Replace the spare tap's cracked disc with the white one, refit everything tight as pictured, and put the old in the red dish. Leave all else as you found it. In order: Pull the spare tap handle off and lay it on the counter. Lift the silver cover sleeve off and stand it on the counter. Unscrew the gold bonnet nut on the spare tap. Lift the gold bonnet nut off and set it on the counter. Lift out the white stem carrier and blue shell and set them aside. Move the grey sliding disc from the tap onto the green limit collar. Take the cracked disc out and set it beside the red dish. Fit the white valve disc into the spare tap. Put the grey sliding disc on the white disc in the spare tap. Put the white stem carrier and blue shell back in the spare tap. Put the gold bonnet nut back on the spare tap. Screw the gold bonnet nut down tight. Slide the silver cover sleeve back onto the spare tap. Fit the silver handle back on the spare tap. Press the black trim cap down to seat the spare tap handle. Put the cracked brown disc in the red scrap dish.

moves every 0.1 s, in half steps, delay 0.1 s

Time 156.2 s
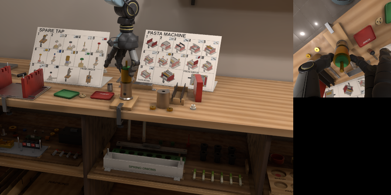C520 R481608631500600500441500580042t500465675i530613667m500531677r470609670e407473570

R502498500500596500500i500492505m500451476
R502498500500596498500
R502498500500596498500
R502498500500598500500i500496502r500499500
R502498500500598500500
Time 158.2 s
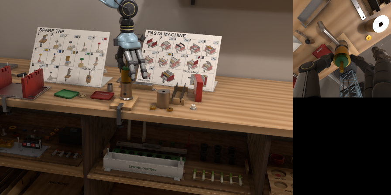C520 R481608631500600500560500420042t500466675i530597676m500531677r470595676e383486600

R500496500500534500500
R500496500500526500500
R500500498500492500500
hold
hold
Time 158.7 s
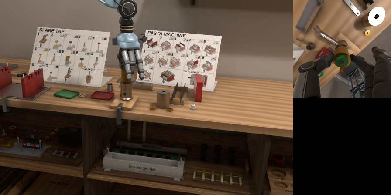C520 R481608631500600500547500412042t500465675i530597676m500531677r470595676e382488602

hold
hold
R500502498500498500500t500522493m500468488
R500502498500496500500t500504499m500494499
R500502498500498500500t500499500m500500501
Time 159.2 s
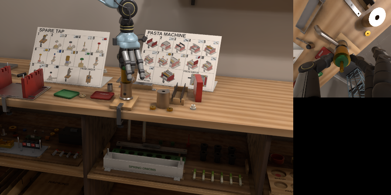C520 R481608631500600499546500411043t500465675i530597676m500531677r470595676e382487602

R500502500500502500500m500501500
Rt500501500
Rt500500499m500501500
R500490498t500497500i500502499m500504500r500502499
R500476498t500492500i500514492m500510500r500513493
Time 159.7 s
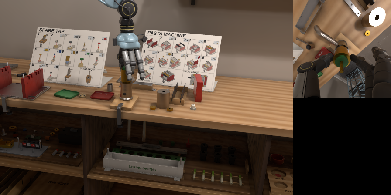C520 R481608631500600499546500411048t500462675i530597676m500533678r470595676e382488602

R500456500500494500500t500487501i500520488m500512500r500520489
R500444500500484500500t500486501i500520487m500512500r500518490
R502440498500464500500t500491500i500513490m500509500r500516489
R508442497500444502500t500496500i500508493m500505500r500511492
R519448494498434502500i500505496r500508493
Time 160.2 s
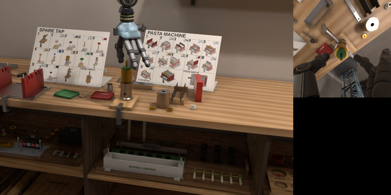C520 R482595631500600500562500421077t500448676i530619662m500548678r470618662e381482597

R529458493498432500500e525484472
R539472490500432500500r500501499e533492477
R548482487500434500500i500503497
R558492484500434500500r500503497
R564500483500434500500r500504496
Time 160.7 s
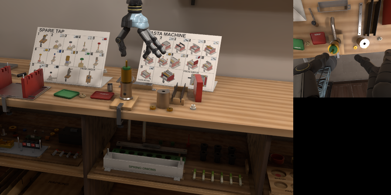C520 R491586628501600499596499473078t500448676i530624658m500549678r470622660e388477590

R566504481500434500500r500504496
R566508481500434500500
R562512482500434498500
R556518484500432498500
R550522487500432498500
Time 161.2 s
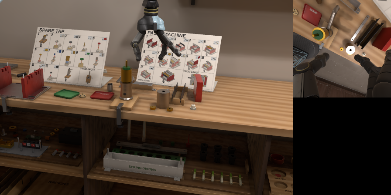C520 R509589624501600500594499535078t500448676i530625657m500549678r470621660e405482583

R546526487500434498500
R537534488500434500500
R533540489502434500500e540524484
R529544491502434500500
R523548492500434498500
